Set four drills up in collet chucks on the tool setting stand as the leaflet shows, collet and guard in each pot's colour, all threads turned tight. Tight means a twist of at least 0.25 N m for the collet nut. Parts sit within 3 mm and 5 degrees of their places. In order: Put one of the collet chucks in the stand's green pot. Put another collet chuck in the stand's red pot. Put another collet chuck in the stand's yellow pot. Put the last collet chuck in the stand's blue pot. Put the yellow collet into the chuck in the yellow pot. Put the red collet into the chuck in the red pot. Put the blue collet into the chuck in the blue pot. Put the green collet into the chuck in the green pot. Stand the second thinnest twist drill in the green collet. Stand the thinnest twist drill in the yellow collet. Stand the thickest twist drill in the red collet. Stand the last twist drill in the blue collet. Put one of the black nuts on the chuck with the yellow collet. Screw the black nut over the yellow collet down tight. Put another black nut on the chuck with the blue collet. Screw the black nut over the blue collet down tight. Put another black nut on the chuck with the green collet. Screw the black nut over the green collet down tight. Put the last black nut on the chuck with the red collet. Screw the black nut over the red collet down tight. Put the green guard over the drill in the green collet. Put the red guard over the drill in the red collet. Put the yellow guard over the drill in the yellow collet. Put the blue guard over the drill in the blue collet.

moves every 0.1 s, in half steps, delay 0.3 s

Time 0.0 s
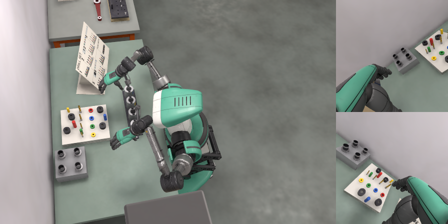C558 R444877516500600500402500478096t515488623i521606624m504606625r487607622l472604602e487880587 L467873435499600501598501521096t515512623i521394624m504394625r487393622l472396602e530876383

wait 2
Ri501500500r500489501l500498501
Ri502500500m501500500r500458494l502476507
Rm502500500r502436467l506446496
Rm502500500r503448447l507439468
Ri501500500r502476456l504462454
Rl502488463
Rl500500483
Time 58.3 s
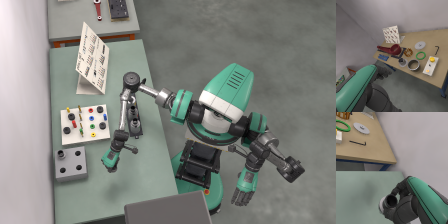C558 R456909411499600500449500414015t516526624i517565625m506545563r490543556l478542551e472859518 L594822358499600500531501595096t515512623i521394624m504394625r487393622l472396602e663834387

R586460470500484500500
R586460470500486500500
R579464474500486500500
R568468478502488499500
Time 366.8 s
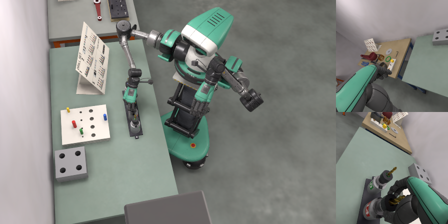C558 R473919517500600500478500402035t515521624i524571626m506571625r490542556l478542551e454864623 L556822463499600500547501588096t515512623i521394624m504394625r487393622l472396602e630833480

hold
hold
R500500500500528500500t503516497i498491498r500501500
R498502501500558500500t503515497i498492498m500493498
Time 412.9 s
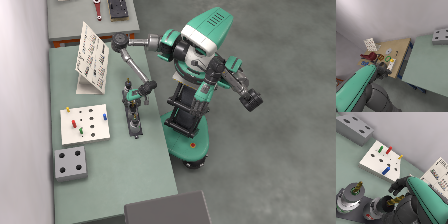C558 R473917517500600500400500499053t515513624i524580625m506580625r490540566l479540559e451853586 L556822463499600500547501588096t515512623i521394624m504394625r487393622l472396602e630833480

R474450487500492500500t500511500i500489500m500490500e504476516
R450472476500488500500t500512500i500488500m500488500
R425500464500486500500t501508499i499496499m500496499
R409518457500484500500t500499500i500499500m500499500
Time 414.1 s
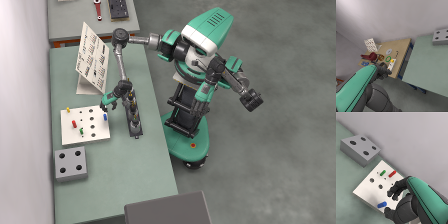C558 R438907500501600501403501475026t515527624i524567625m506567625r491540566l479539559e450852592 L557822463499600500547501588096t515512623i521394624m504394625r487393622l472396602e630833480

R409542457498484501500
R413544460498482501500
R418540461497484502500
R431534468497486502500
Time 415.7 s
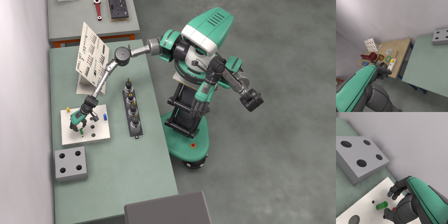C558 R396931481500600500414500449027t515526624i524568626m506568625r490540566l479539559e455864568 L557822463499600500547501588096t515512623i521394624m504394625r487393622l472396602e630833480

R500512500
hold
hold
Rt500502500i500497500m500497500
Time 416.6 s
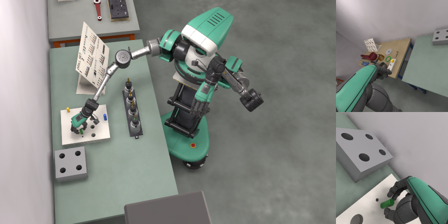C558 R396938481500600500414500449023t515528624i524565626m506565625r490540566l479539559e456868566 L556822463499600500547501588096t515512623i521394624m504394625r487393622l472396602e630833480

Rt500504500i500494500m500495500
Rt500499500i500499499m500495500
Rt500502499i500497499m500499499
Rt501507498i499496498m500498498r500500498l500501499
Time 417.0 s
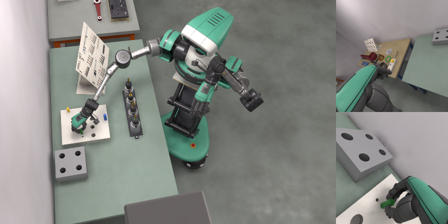C558 R396938481500600500414500449012t515532624i524559626m506559625r490540566l479539559e456868566 L556822463499600500547501588096t515512623i521394624m504394625r487393622l472396602e630833480

Rt501509498r500500497l500500498
Rt501507498i499497499l500500497
Rr500500497l500500497
Ri499496499r500500497
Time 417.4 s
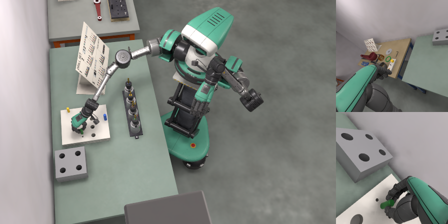C558 R396938481500600500414500449011t515531624i524556626m506557625r490540566l479539559e456868566 L556822463499600500547501588096t515512623i521394624m504394625r487393622l472396602e630833480

Rl500501498
R503496501t500506499r500501498
R507482501r500501498l500501499
R515466503500498500500l500501499
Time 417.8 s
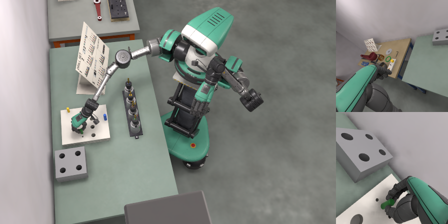C558 R396938481500600500414500449010t515533624i524557626m506557625r490540562l479539556e456868566 L557822463499600500547501588096t515512623i521394624m504394625r487393622l472396602e630833480

R541452507500496500500r500501498
R564446512500496500500t501507498
R580446515500496500500l501500499
R588448514500494500500t501508498i499495499m500497499
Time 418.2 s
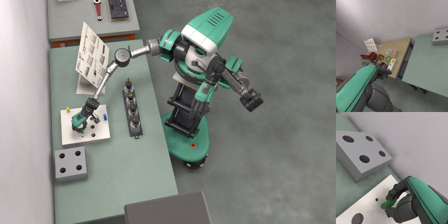C558 R398934481500600500414500449010t515532624i524557626m506557625r490541560l478540554e455865569 L556822463499600500547501588096t515512623i521394624m504394625r487393622l472396602e630833480

R591450515501494497500r500501499
R593452514501494497500t501507498i499495498
R594454516502494499500e498474529 Le500502500
R594456516502494499500
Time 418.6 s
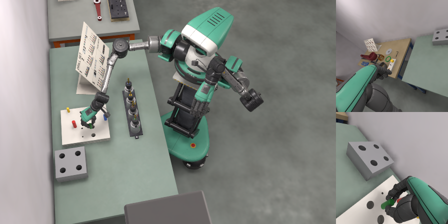C558 R414923484499600499416499446010t515533624i524557626m506558625r490542559l479541553e451858580 L557822463499600500547501588096t515512623i521394624m504394625r487393622l472396602e630833480

R594456516501494497500
R594454516501494497500
R596454515502494499500
R596456515502494499500
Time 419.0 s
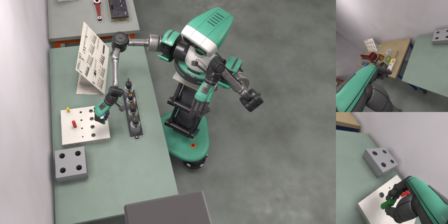C558 R434913487499600499418499442010t515533624i524556626m507557625r490542558l479541553e450853588 L556822463499600500547500588096t515512623i521394624m504394625r487393622l472396602e630833480

R596456515502494499500
R594460516502494499500
R587466513e507474484
R578472511503496496500e508476482
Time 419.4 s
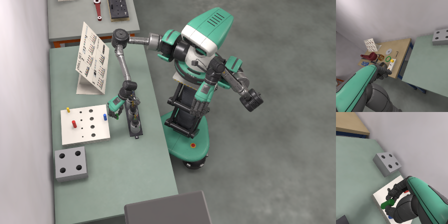C558 R454903491499600499421499439010t515533624i524556626m507557625r490542558l479541553e451850590 L556822463499600500547501588096t515512623i521394624m504394625r487393622l472396602e630833480

R558484509e506484485
R538496506502496499500e505490488
R520502503
hold
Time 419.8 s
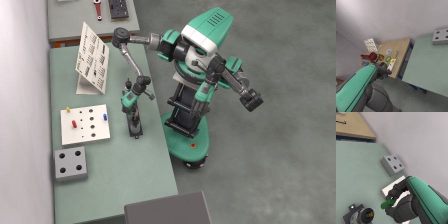C558 R473895494500600499423499436010t515533624i524556626m507557625r490542558l479541553e452845587 L557822463499600500547501588096t515512623i521394624m504394625r487393622l472396602e630833480

hold
hold
R500510500
R500520500
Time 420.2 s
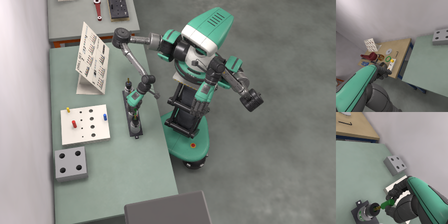C558 R478895495500600500424500435010t515533624i524556626m507557625r490542558l479541553e453844585 L557822463499600500547501588096t515512623i521394624m504394625r487393622l472396602e630833480

R498522501
R498522501
R499528503
R499532503
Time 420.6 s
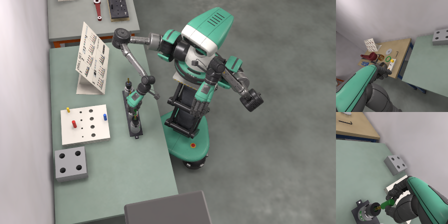C558 R478897495500600500424500435010t515533624i524556626m507557625r490542558l479541553e452845585 L557822463499600500547501588096t515512623i521394624m504394625r487393622l472396602e630833480

R498532501
R500532500
R500528500
R501520502
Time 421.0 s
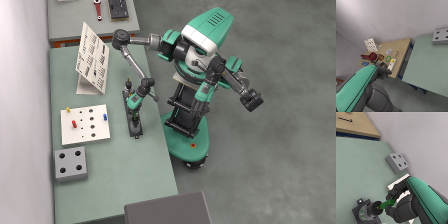C558 R478903495500600500424500435010t515533624i524556626m507557625r490542558l479541553e452847585 L557822463499600500547501588096t515512623i521394624m504394625r487393622l472396602e630833480

R501510502
hold
Rt502508498i499496499l500501499
hold
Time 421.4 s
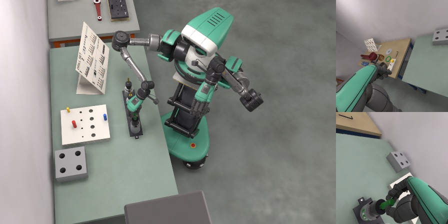C558 R478909495500600500424500435010t515533624i524556626m507557625r490542558l479541553e452849584 L556822463499600500547501588096t515512623i521394624m504394625r487393622l472396602e630833480

Rt502506499i499497499m500498499
Rt500502500i500499500m500499500l500499500
Rt499499500i500500499m500501500l500499501
Rt500499500i500501500m500502500
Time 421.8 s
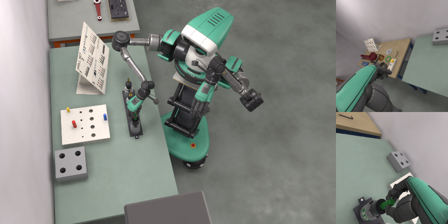C558 R478909496500600500424500435010t515533624i524557626m507557625r490542558l479542552e452849584 L557822463499600500547501588096t515512623i521394624m504394625r487393622l472396602e630833480

Rt500498500i500502500m500502500
Rt500498500i500503500m500503500
Rt500495500i500507500m500507500r500499501l501500501
Rt500495500i500509500m500508500r500500502l501498503
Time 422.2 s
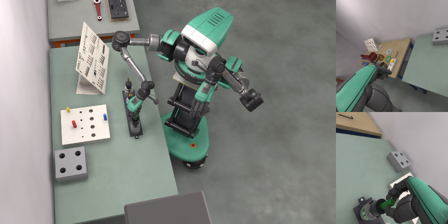C558 R478910496500600500424500435013t515531625i524558626m507559625r490542558l478541553e452849584 L557822463499600500547501588096t515512623i521394624m504394625r487393622l472396602e630833480

Rt500497500r500497504
Rr500497504l500498503
Rr500498504l500500502
Rl500500502
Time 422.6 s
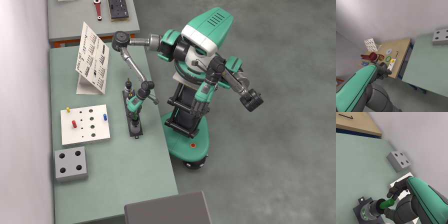C558 R478910496500600500424500435025t515526625i524565626m507566625r490542559l479540555e452849584 L557822463499600500547501588096t515512623i521394624m504394625r487393622l472396602e630833480

R500496500
R500478500r500500502l500500502
R496458500t500498500i499502500m500502500
R482452501500502500500r500501501
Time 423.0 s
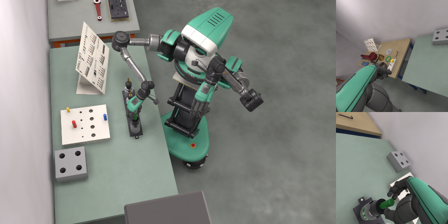C558 R478910496500600500424500435027t515526625i524568626m507568625r490539564l479539557e452849584 L556822463499600500547501588096t515512623i521394624m504394625r487393622l472396602e630833480

R463458500500504500500r500501501
R435478498500504500500
R409500498500504500500e495506532
R398516498500506500500
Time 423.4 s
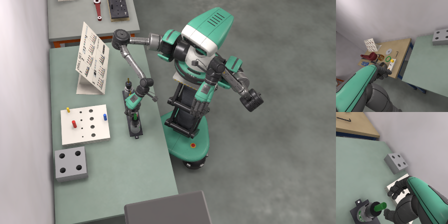C558 R475901495500600500424500436031t514524625i523569626m507569625r491540565l479539559e452847586 L557822463499600500547501588096t515512623i521394624m504394625r487393622l472396602e630833480

R398522498
R401530499500504500500
R401532499498506501500
R401534499498506501500
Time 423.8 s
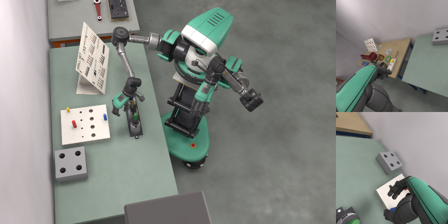C558 R456902495501600500421501438031t514524625i523570626m507570625r491540566l479539559e451849592 L556822463499600500547501588096t515512623i521394624m504394625r487393622l472396602e630833480

R401534499499506503500
R402534498499506503500
R402534498500506500500
R402534498500506500500
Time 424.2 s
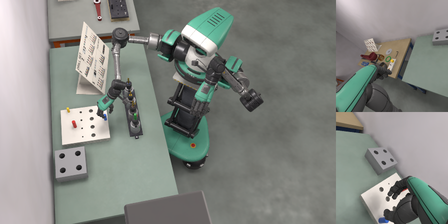C558 R434909494501600500419501441031t514524625i523570626m507570625r491540566l479539559e450853595 L557822463499600500547501588096t515512623i521394624m504394625r487393622l472396602e630833480

R401534496e501510469
R401536496499504503500e504506463
R404534497499506503500e506516458
R411530497498506501500e507520452
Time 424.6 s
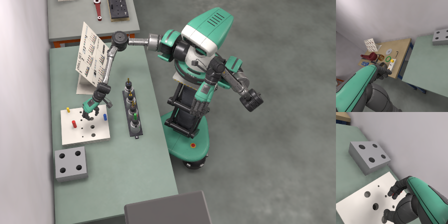C558 R412916493501600501417501445031t514524625i523570626m507570625r491540566l479539559e450856591 L556822463499600500547501588096t515512623i521394624m504394625r487393622l472396602e630833480

R423528498498504501500
R441520497499504503500
R460516498
R480508497
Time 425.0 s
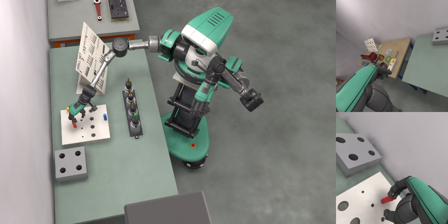C558 R392923493501600500415501448031t514524625i523570626m507570625r491540566l479539559e451859582 L556822463499600500547501588096t515512623i521394624m504394625r487393622l472396602e630833480

hold
R501500497498500501500
hold
hold
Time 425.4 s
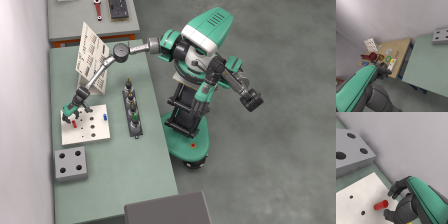C558 R384926492500600500414501449031t514524625i523570626m507570625r491540566l479539559e453863574 L556822463499600500547501588096t515512623i521394624m504394625r487393622l472396602e630833480

R500510500
R499520498
R501524497
R502522499
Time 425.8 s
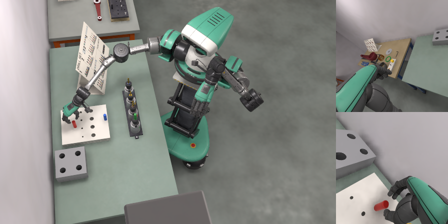C558 R384927492500600500414500449031t514524625i523570626m507570625r491540566l479539559e453863574 L556822463499600500547501588096t515512623i521394624m504394625r487393622l472396602e630833480

R500520500
R498518501
hold
R500502500
